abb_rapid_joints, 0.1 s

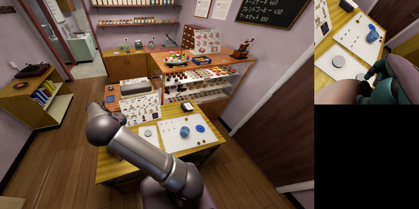R joints -52 58 -29 64 -5 84 126, 543 244 326, 0 1 -100, -7 -100 -1, 21, tips 15 22 124, 15 72 126, 6 44 74, -10 41 65, -21 39 59. Torso joints 908. Base. Camera 21 132 978, 68 -22 -70, -30 -95 0
MoveAbsJ [-51.7,58.1,-29.2,64.1,-4.8,83.7,125.9], vmax, fine, tool0;
g_MoveTo 20.8;
Set_thumb [15.0,22.1,124.2];
Set_index [15.1,72.2,125.6];
Set_middle [6.3,43.6,74.1];
Set_ring [-10.0,40.8,65.4];
Set_little [-21.5,38.9,59.4];
Set_torso [908.5];
Set_base [0.0,0.0,0.0];

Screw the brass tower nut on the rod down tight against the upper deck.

MoveAbsJ [-57.1,48.6,-28.3,82.6,-18.8,57.3,106.1], vmax, fine, tool0;
g_MoveTo 20.6;
Set_thumb [14.3,21.8,124.3];
Set_index [15.3,71.1,124.8];
Set_middle [6.3,43.7,74.5];
Set_ring [-10.0,39.8,65.7];
Set_little [-21.3,39.0,59.5];
Set_base [0.0,-0.2,0.0];
